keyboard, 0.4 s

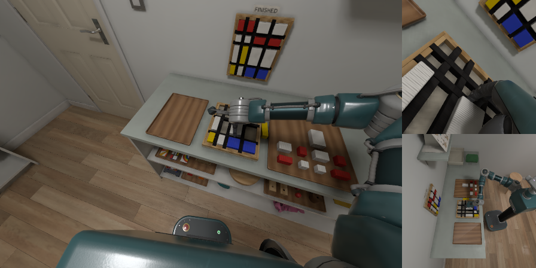R 169 504 403, 14 99 -4, 30 -1 95, 84, tips 15 -2 125, 23 97 126, 6 97 125, -10 43 56, -22 42 51. Base. Camera 552, 0 81 58, 100 0 0

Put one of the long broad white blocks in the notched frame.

> d4 f4 s1 i2 j7 x15 index 1 -1 0 middle -1 -1 0
